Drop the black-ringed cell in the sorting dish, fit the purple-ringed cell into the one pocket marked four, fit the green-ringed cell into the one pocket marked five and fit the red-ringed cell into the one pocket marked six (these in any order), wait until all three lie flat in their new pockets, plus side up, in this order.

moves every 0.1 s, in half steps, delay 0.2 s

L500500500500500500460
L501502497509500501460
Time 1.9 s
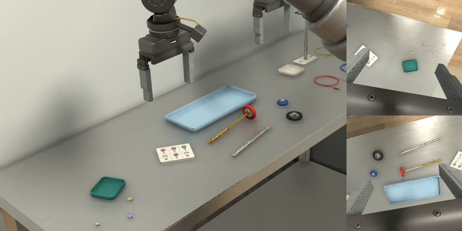C527 R562634611500600500427500432110e624536609 L493633534500600500427500432110e516538479

L503504492523500504460e480534420
L504508483535500505460
L504514472537500506460
L504522468537500506460
L508528471536500505460
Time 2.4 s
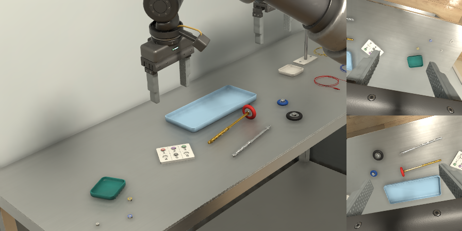C527 R562634611500600500427500432110e624536609 L493634532497599516427509433072e513544466

L509536475536500505469e498616373
L509544475536500505500e504640377
L509552475536500505500
L508558477536500505500
L510564487536500505500
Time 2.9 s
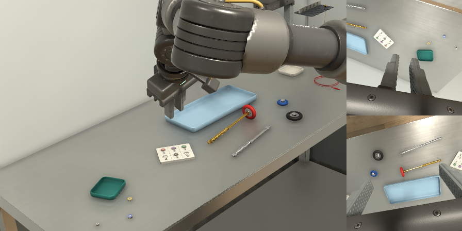C527 R562634611500600500427500432110e624537609 L495643525493588547426527438019e512569435

L510570503536500505500e551740455
L508566514526500505500e544672482
L505554522508498503500e513568505
L502540527494498500500e479480517
L502536527489498500500e466448523
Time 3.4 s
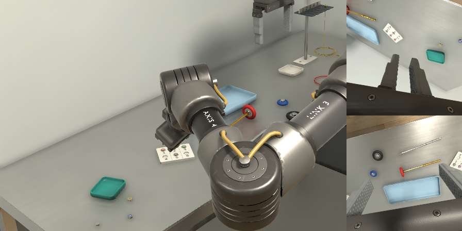C527 R562634610500600500427500432110e624537609 L497659524491572569424540448019e521619419

L499538524489498500500e470482532
L498534531488498498500e471536551
L498532542488500498500
R500500500 L497530546487500499500
L497534555485500500500
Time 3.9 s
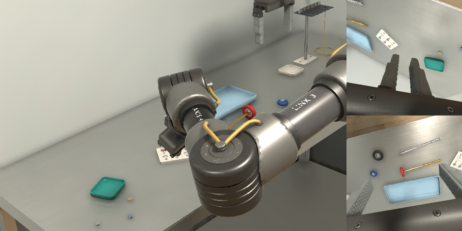C527 R562634611500600500427500432110e624536609 L497668531490578562425535444019e515618426

L496538575480500499500e457540621
L494542591476500499500e450516641
L492540598474498500500e451492650
L491540601474498500500e460480650
L492540596474498500500e471470646
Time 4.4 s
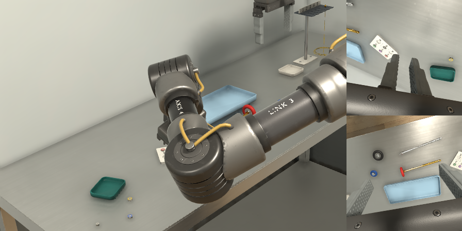C527 R562634611500600500427500432110e624536609 L495678549491587549426527439019e506631453

L492540596474500500500e482462646
L491542594474500500500e493456647
L493546594474498500500e506454653
L493552589474498500500e521454651
L492554581478498498500e533460644
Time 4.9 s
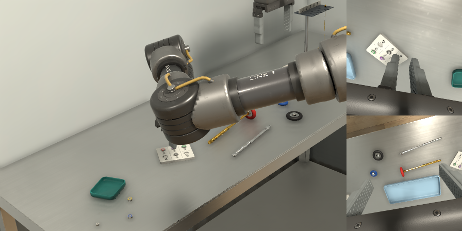C527 R562634611500600500427500432110e624536609 L493689573491596528426513434019e499624491

L494554565480498499500e542472625
L495548547485498500500e545492600
L499538529491500499500
L501526513496500500500
hold
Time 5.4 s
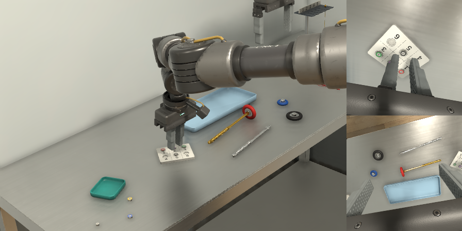C527 R562634611500600500427500432110e624536609 L491701590492599510427501432019e508615525

hold
L501500502500500500500
hold
hold
L498512501
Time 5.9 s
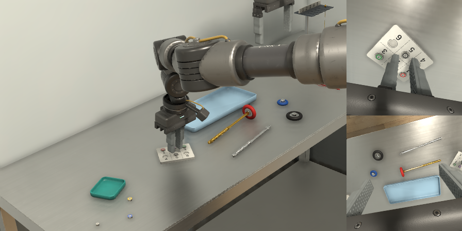C527 R562634611500600500427500432110e624536609 L491703591492599509427500432019e511617529

L496520500
L497520499
L498510501
L501506502
hold
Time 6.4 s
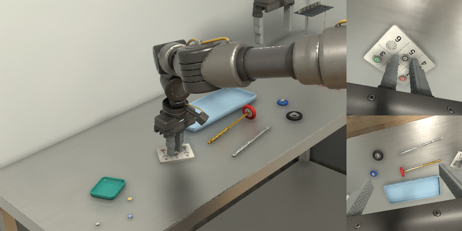C527 R562634611500600500427500432110e624536609 L491707591492599509427500432019e512618530

hold
L500502500500500500490
hold
hold
L500502500500500500497
hold
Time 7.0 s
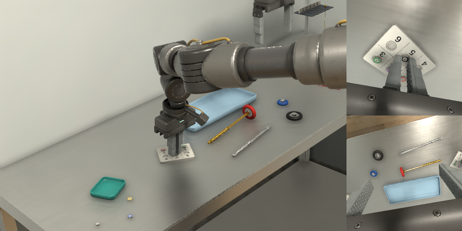C527 R562634611500600500427500432110e624536609 L491707591492599509427500432011e512619530

hold
L500494500500500500495
L499486498
L490480491
L476480479
L459484463
L443488450
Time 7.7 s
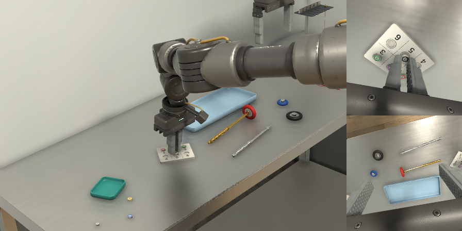C527 R562634611500600500427500432110e624536609 L490705591492599509427500432011e511618529

L428490439
L418492432
L414494427
L414496427
L414498427
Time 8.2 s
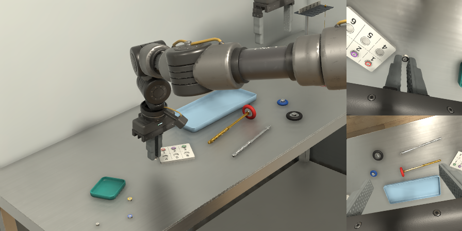C527 R562634611500600500427500432110e624536609 L475702578492599509427500432011e506615520

L417500430
L428504439
L444506452e513506531
L460508465e517510536
L472504479e519512536
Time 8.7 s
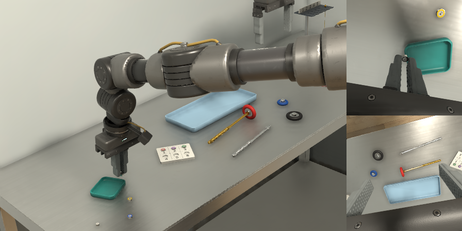C527 R562634611500600500427500432110e624536609 L454702560492599509427501432011e504614517

Le514510523
L497500497
L500500500
hold
hold
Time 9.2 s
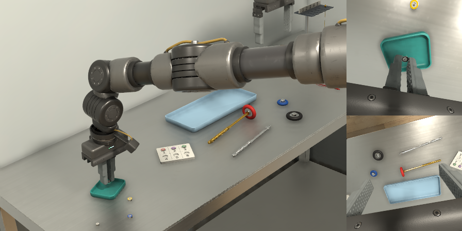C527 R562634611500600500427500432110e624536609 L448703555492599509427500432011e508616524

hold
L500508500
L502514499
L502518499
L500516500
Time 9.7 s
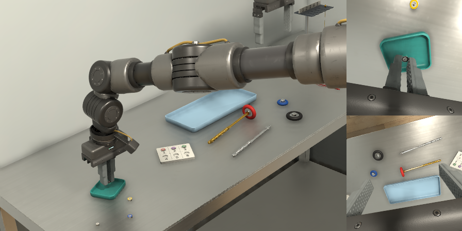C527 R562634611500600500427500432110e624536609 L448704555492599509427500432011e508617524

L500512500
L500506500
L498502501
hold
hold
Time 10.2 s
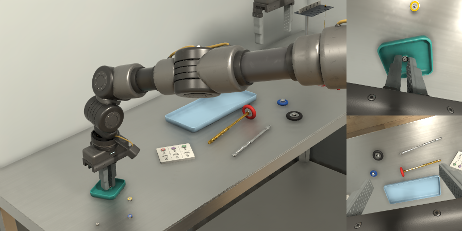C527 R562634611500600500427500432110e624536609 L448707555492599509427500432011e509619524

hold
L502500499500500500514
L502500499500500500509
hold
hold
hold
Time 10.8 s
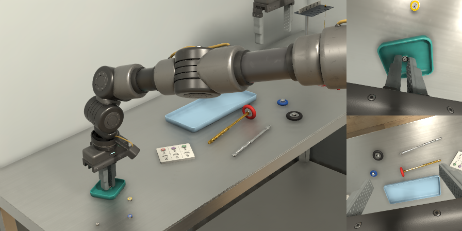C527 R562634611500600500427500432110e624536609 L448707555492599509427500432011e509620525

hold
hold
hold
L500496500
L500490500e491488493
L505484507e484478483
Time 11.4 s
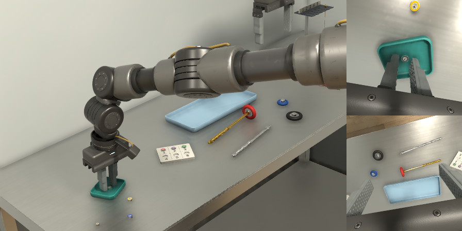C527 R562634611500600500427500432110e624536609 L448707555492599509427500432020e509619524

L513482516500504500500e483472479
L526482533500506500500
L540484551500510500500
L552486569500512500500
L564490582500514500500
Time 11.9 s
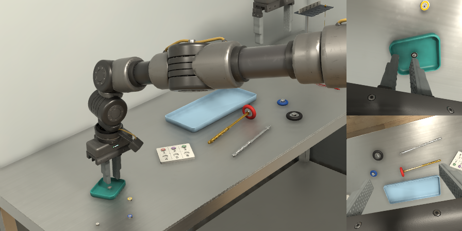C527 R562634611500600500427500432110e624536609 L451703559492599509425500434020e506615521

L570494588500514500500
L571496590500514500500
L569500589500514500500
L568502587500516500500
L563506580500514500500
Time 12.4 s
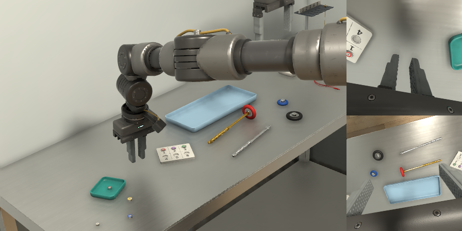C527 R562634611500600500427500432110e624536609 L467701580493599510418500443020e509612528

L554508569500512500500e552508563
L541510552500508500500
L526510533500506500500
L514508518
L505504507
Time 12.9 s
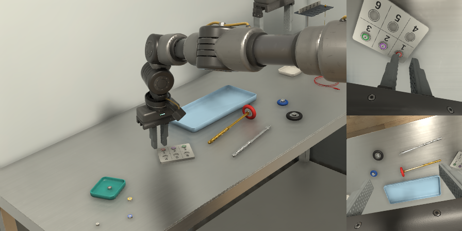C527 R562634611500600500427500432110e624536609 L481703597494599510412500452020e522614544

hold
L500500500
hold
L500502500
L500508500
L500514500
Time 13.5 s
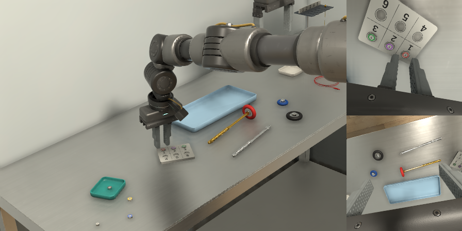C527 R562634611500600500427500432110e624536609 L482704599494599511412500453020e526616548

L500514500
L500510500
hold
L500502500
hold
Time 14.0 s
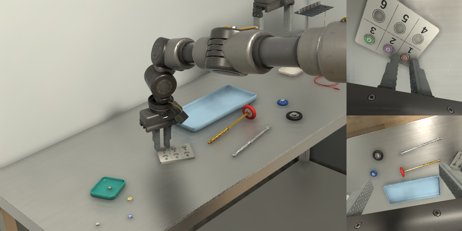C527 R562634611500600500427500432110e624536609 L482707599494599510412500453020e528618549

hold
hold
L500502500500500500489
hold
hold
hold
